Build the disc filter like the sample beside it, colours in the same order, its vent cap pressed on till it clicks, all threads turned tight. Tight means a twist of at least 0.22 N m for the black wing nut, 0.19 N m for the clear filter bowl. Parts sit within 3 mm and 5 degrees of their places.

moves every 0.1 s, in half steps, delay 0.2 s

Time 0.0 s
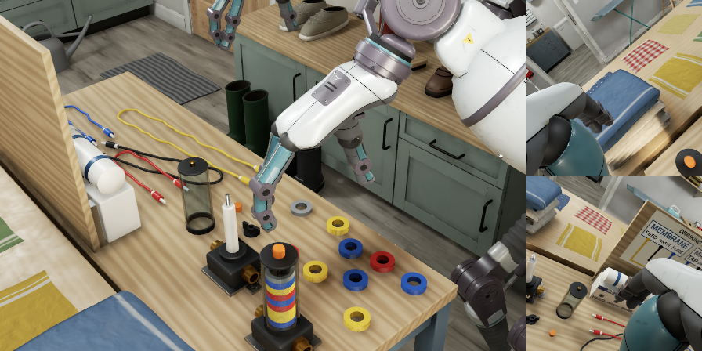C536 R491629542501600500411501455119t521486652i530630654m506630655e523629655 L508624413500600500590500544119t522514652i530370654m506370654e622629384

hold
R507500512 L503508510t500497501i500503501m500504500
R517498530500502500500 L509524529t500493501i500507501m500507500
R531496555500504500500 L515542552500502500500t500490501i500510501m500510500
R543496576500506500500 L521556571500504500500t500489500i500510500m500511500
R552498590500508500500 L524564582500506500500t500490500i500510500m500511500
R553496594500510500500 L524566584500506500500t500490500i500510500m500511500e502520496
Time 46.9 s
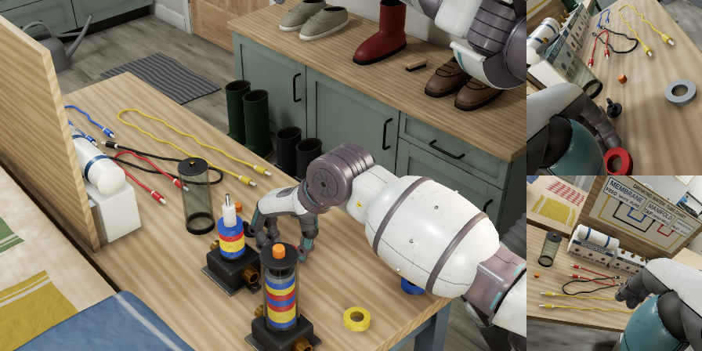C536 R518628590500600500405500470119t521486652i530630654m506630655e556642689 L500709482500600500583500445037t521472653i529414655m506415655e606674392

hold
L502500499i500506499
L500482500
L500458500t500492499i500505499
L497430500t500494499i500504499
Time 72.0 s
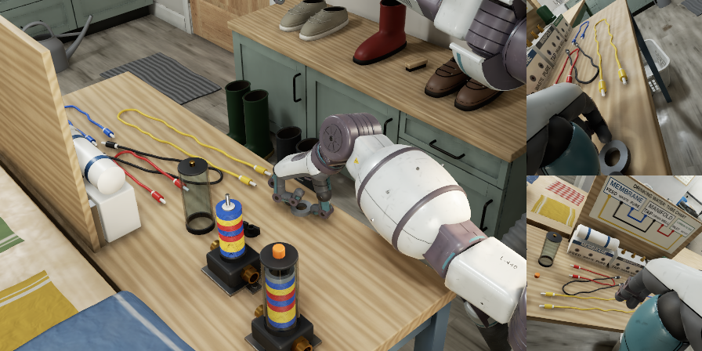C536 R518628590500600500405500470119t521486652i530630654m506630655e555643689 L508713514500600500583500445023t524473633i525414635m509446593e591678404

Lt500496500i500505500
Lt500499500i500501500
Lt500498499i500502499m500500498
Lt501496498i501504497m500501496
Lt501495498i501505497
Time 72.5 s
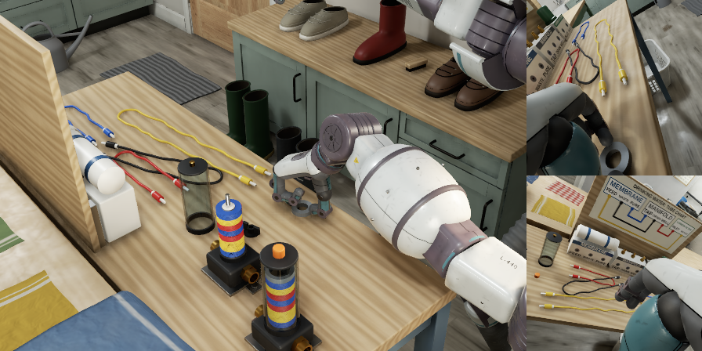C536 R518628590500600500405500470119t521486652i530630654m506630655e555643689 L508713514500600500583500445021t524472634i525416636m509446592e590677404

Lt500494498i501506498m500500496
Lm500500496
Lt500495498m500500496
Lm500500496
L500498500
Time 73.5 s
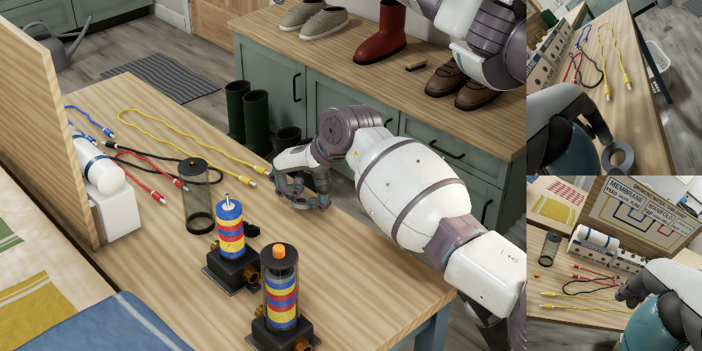C536 R518628590500600500405500470119t521486652i530630654m506630655e555643689 L506703512500600500583500445019t525470633i525416635m509446580e590672403

L458422444m500499498e502460493
L454426439e504460492
L452428436e502460493
L452430436e499464498
L450430435e497466500
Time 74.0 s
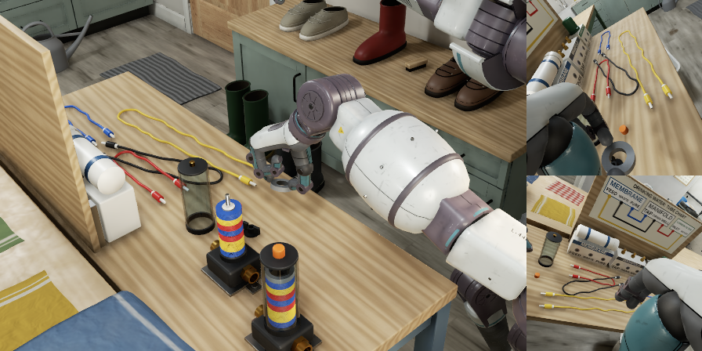C536 R518628590500600500405500470119t521486652i530630654m506630655e555643689 L495684498500600500583500445019t525470633i525416635m509444578e590661401

L450432435e494464502
L450434435e494466505
L450432437
L453438441
L460452450
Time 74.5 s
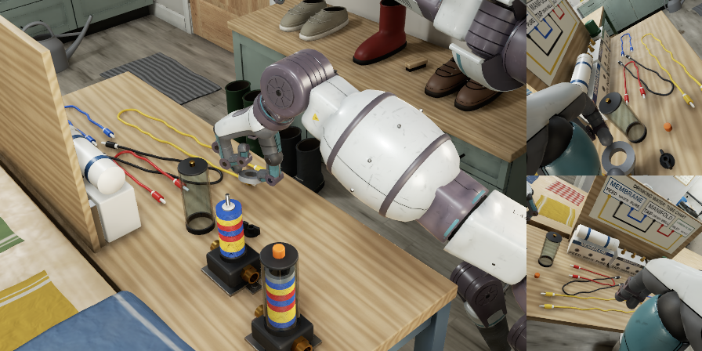C536 R518628590500600500405500470119t521486652i530630654m506630655e555643689 L482666480500600500583500445019t525470633i525416635m509444578e588652402

L469464460
L484482477
hold
hold
hold
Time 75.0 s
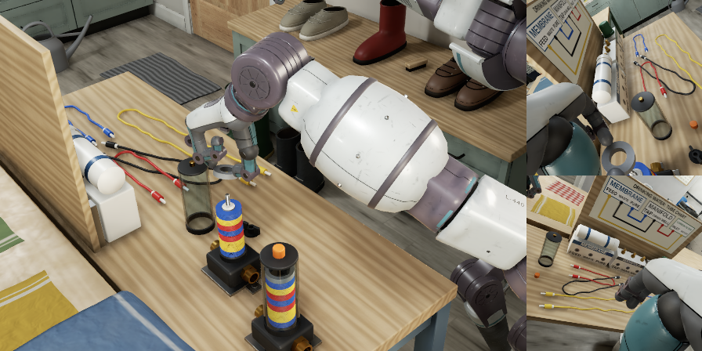C536 R518628590500600500405500470119t521486652i530630654m506630655e555643689 L475658472500600500583500445019t525470633i525416635m509444578e586648404

L497510497509500495500
L495522494518500487500
L494530490526500484500
L494530490527500482500e497530503
L495526491522500486500
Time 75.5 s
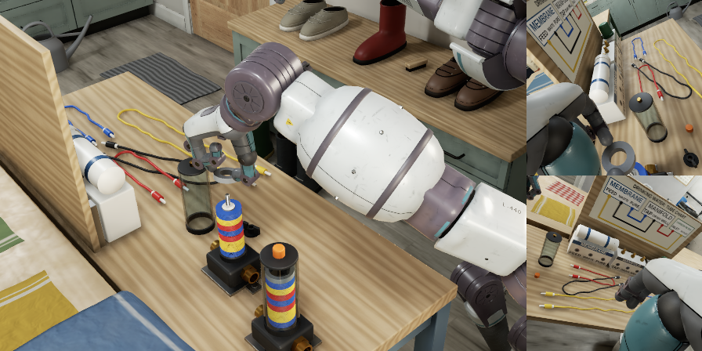C536 R518628590500600500405500470119t521486652i530630654m506630655e555643689 L475661471507599511583500445019t525470633i525416635m509444578e585652405

L498522494515500490500
L500514497508500494500
L499506498503500497500
hold
hold
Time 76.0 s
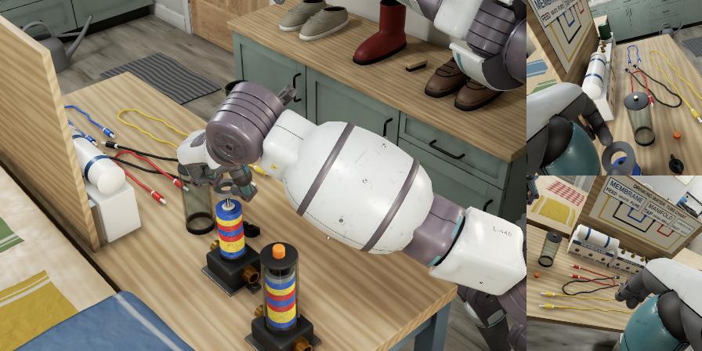C536 R518628590500600500405500470119t521486652i530630654m506630655e555643689 L474666470515596524583500445019t525470633i525416635m509444578e585657406

L503510500t499496498
L503522500
L500530500
L499528498
L499524498
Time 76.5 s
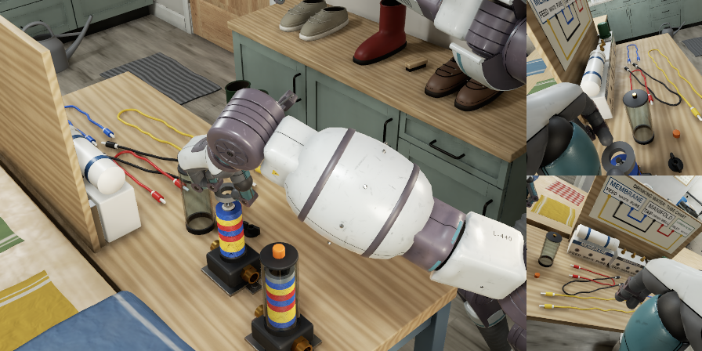C536 R518628590500600500405500470119t521486652i530630654m506630655e555643689 L475670470515596523583500445019t524470633i525416636m509444578e585659405

L500518500
L500514500
L500512500
hold
hold
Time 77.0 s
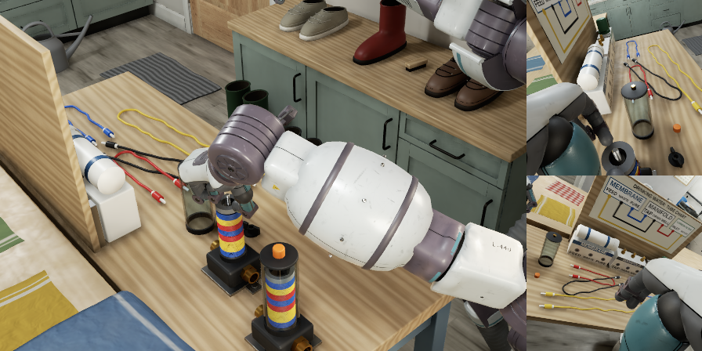C536 R518628590500600500405500470119t521486652i530630654m506630655e555643689 L475674470515596523583500445019t524470633i525416635m509444578e586662405

Lt500497499i501505498
L500500500t500499500i500502500
Lt500501500i500499500
L500498500
L500494500t500502500i500498500
L500486503t500503500i499496500m500501505
L502474509495500504500t500506501i499493500m500502509
L507466520490500506500t498509507i498491505m500502509e499468498
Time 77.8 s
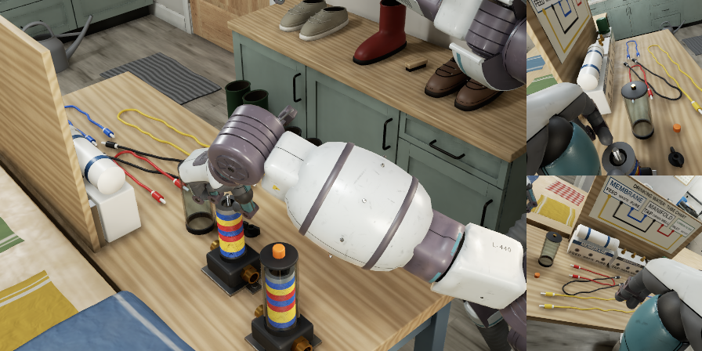C536 R518628590500600500405500470119t521486652i530630654m506630655e555643689 L475673471515596523583500445023t524472633i525412636m509445581e586662405

L517476551481500511500t498507507i498493506m500500508e499464498
L524496579473502518500t498504505i499495506m500499506
L528514589470502520500t498502502i499498503
L524524582471502522500t499501501
L521538569471502522500m500500501
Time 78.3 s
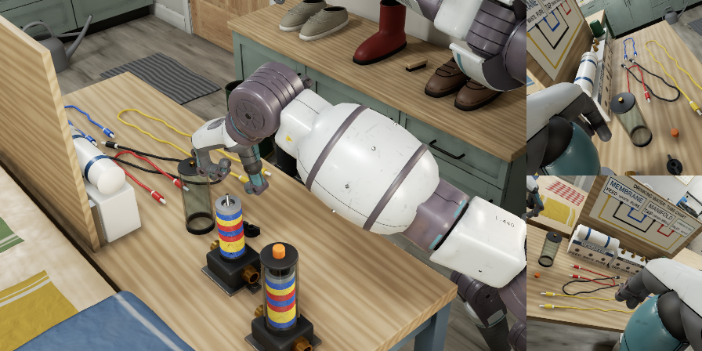C536 R518628590500600500405500470119t521486652i530630654m506630655e555643689 L479671486502600502583500444036t521481641i523403643m509446592e585655405

L519552557470502520500t502500500m500500501
L515566542470502520500t502500500e495500504
L509576529470502520500e497508503
L506586516471502522500e498520501
L502590509473502520500
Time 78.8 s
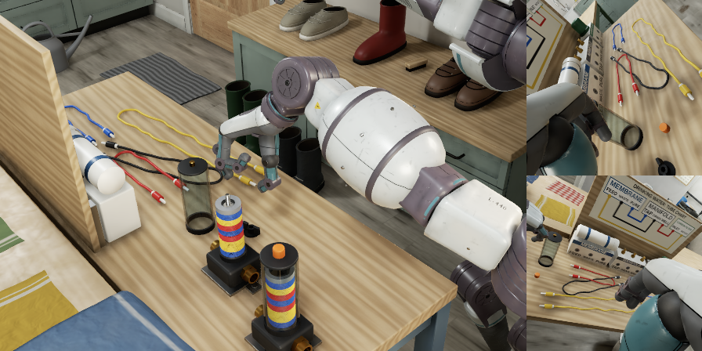C536 R518628590500600500405500470119t521486652i530630654m506630655e555643689 L482685497484596477582500443036t523481641i523403643m509446593e583654407

L501578502479502515500
L500556500486500509500
L500530500494500505500
hold
hold
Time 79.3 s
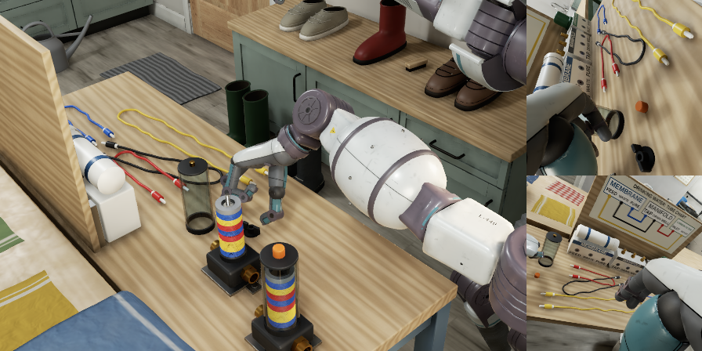C536 R518628590500600500405500470119t521486652i530630654m506630655e555643689 L482702497473588462582500442036t523481641i523403643m509446593e583661408

hold
L500520500t501498497i501502497
L500542500t501495492i502505492e503516500
L502550499
L500540500t501496495i501504495
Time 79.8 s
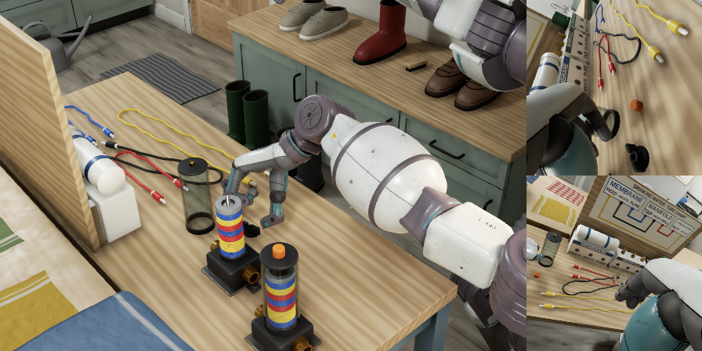C536 R518628590500600500405500470119t521486652i530630654m506630655e555643689 L482706497473588462581500442033t524479638i524406639m509446593e583663408

L503526500t500497499i500504499
Lt500497500i500505500
Li501505500
Lt500498500i500505500
Lt500496500i500505500
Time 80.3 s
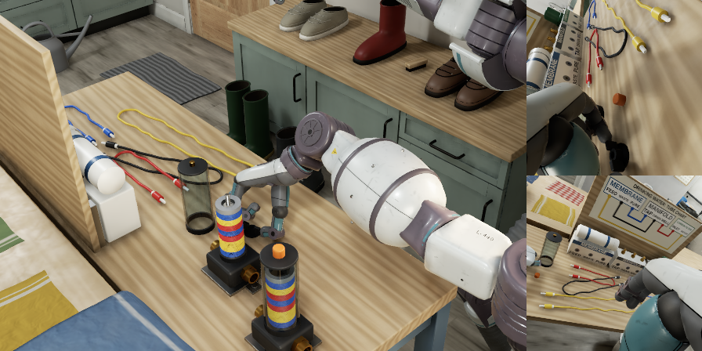C536 R518628590500600500405500470119t521486652i530630654m506630655e555643689 L483712497472588462581500442024t524473634i525413635m509446593e584666408

Lt500500499i500501500
Lt501497499i501503499m500500499
Lt501493498i501506497m500501496
L500496500t501490497i501509496
L500480500m500500496
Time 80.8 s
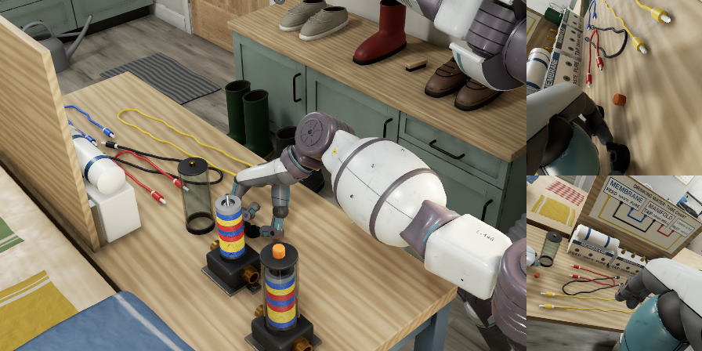C536 R518628590500600500405500470119t521486652i530630654m506630655e555643689 L483712497472588462581500442021t524471633i526415635m509446591e584666408

L500456500t501491497i502510497m500500496
L499430498t500491498m500500496
L498410494m500500496e494444502
L495402488m500500496e497436500
L495400481499496498500
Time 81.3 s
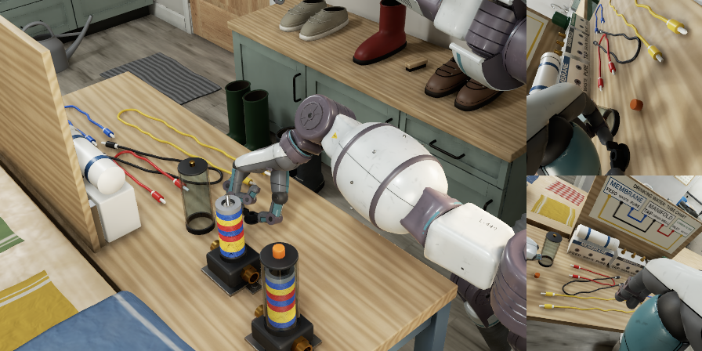C536 R518628590500600500405500470119t521486652i530630654m506630655e555643689 L482698497472588462581500442019t524470633i526415635m509446585e583659407

L492402472500488500500m500500496
L489406462500478500500
L485416448500470500500e498444507
L483424439500466500500m500498498e503448503
L480432430500468500500e506456500
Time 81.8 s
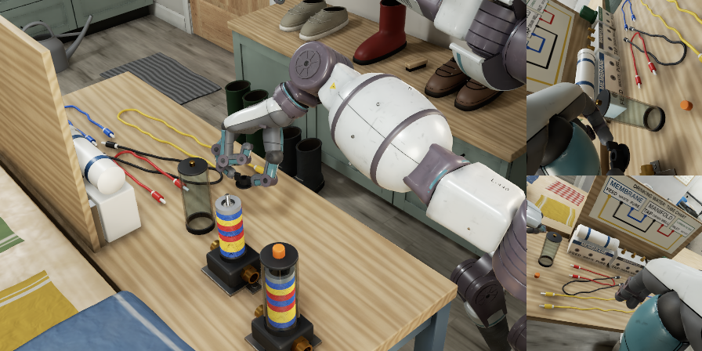C536 R518628590500600500405500470119t521486652i530630654m506630655e555643689 L480673487478588458589500454019t524470633i526415635m509446580e583644408

L479442429500470500500e504464502
L483458439499478498500e504470502
L487470456498486501500
L493488477498494501500
hold
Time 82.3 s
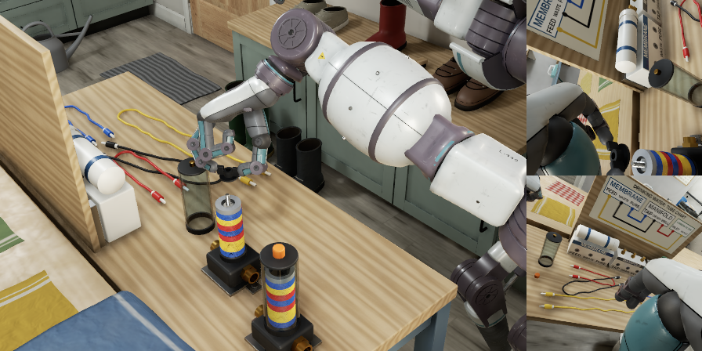C536 R518628590500600500405500470119t521486652i530630654m506630655e556642689 L476659471489588455597500476020t524470633i526415635m509444578e584635408

hold
L498500501
hold
L500504500497500500500
L500510500496500501500
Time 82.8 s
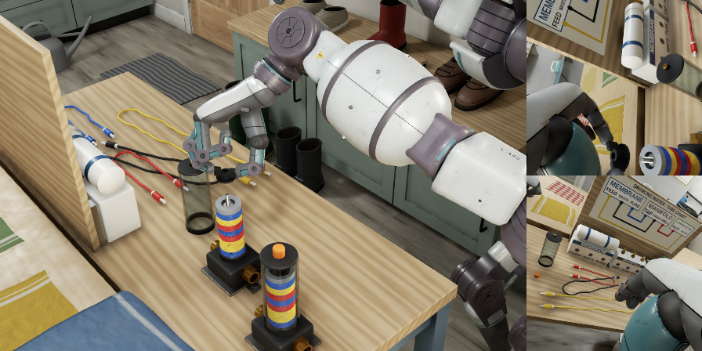C536 R518628590500600500405500470119t521486652i530630654m506630655e556642689 L475659470489588454597500477020t524470633i526415635m509444578e584635408

L498512501494500502500
L500510500494500502500
L500510500496500501500
L500512500496500501500
L500512500
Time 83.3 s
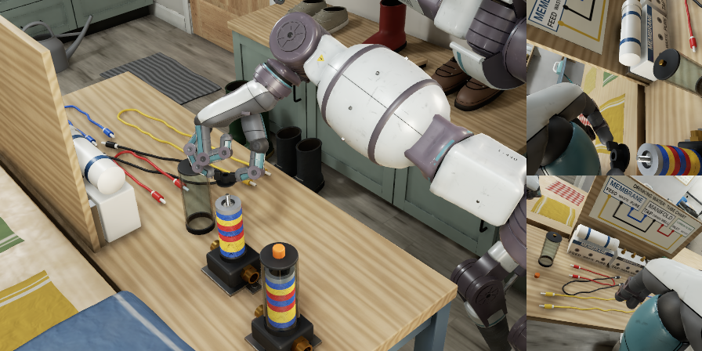C536 R518628590500600500405500470119t521486652i530630654m506630655e556642689 L475661470488586450597500477020t524470633i526415635m509444578e584636408

L500512500
L499510498
L500510500
L500510500
L500512500
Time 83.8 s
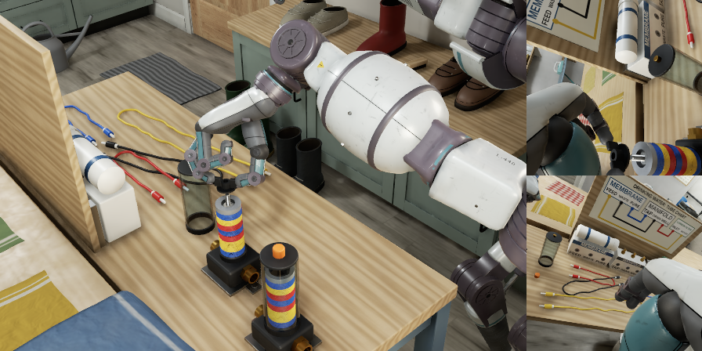C536 R518628590500600500405500470119t521486652i530630654m506630655e556642689 L475664470487585449597500477020t524470633i526415635m509444578e584637408

L500512500
L500510500
L498510501
L498510501
L500512500
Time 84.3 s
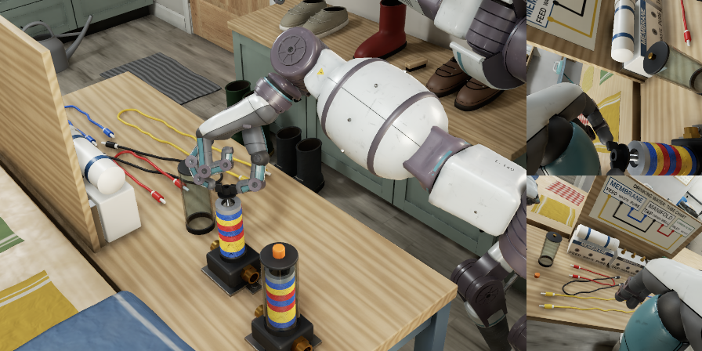C536 R518628590500600500405500470119t521486652i530630654m506630655e556642689 L475667470487585449597500476020t524470633i526415635m509444578e584639408

L500512500t502492497
L500512500
L500510500
hold
hold
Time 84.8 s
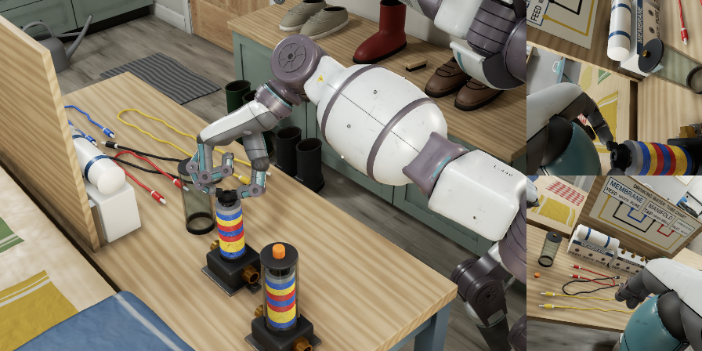C536 R518628590500600500405500470119t521486652i530630654m506630655e556642689 L475670470487585449597500476020t525470633i526415635m509444578e584641407

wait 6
Lt500495499i500506498
Lt500499500i500501500
Lt500501500i500499500
hold
L497500500t500501499
Lt500501500i500499500
Lt501504500i500496500
Lt499508503i499492502m500501506
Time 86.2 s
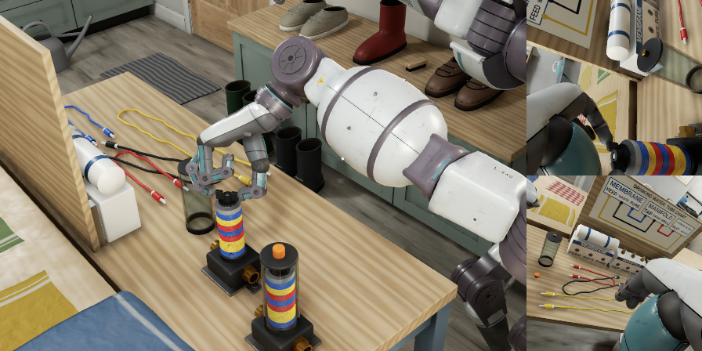C536 R518628590500600500405500470119t521486652i530630654m506630655e556642689 L475670470487585449597500476023t525472634i526414635m509444578e584641407

Lt498508503i499494501m500500507
L500500500t499503501m500500507
Lt500499499m500500507
L500496500m500501506
L500492500502500499500t500498499m500501506
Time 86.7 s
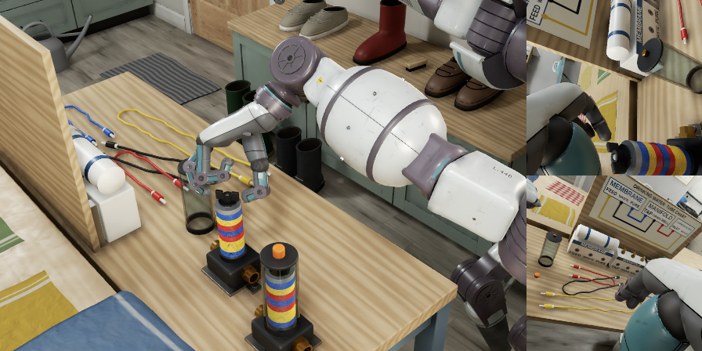C536 R518628590500600500405500470119t521486652i530630654m506630655e556642689 L475670470487585449597500476033t524479635i525407636m509445588e584641407

L500484500506500498500
L502480499513500497500
L502482499525500495500
L502490496530500493500
L500492494532500491500
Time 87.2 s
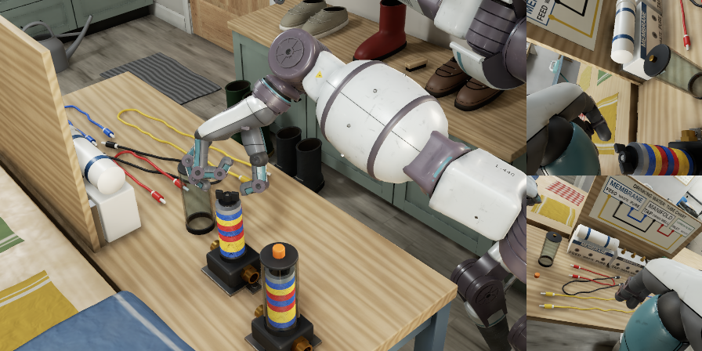C536 R518628590500600500405500470119t521486652i530630654m506630655e556642689 L475666470490592461597500476031t524477635i525407636m509446593e585642406

L499494496532500491500
L499494498533500493500
L500492497533500493500
L500492497535500492500
L500492497528500492500e509514492
